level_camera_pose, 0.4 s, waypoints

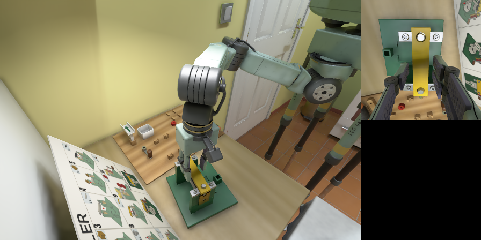R 34 391 286, 0 100 0, -91 0 -41, 40. Base. Camera 532, -1 62 78, 100 1 0
R508598321500600500409500459040 B500500500

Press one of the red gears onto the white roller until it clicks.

R508589332500600500409500459040
